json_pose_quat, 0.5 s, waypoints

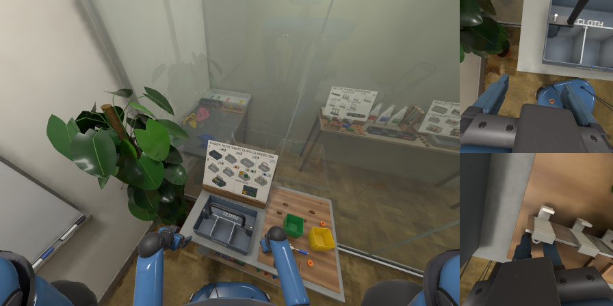R 323 -199 70, 0 0 -100, 20 -98 0, 24. L 345 229 238, 42 -9 -90, -39 -92 -9, 94. Base. Camera 111 0 994, 71 0 -70, 0 -100 0
{"right": {"position": [0.323, -0.199, 0.070], "rotation": [0.000, 0.995, 0.099, 0.000], "gripper": 0.024}, "left": {"position": [0.345, 0.229, 0.238], "rotation": [0.002, 0.954, -0.203, 0.221], "gripper": 0.094}, "base": [0.000, 0.000, 0.000]}

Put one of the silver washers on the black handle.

{"right": {"position": [0.323, -0.198, 0.081], "rotation": [0.001, 0.995, 0.098, 0.000], "gripper": 0.012}, "left": {"position": [0.346, 0.229, 0.238]}}
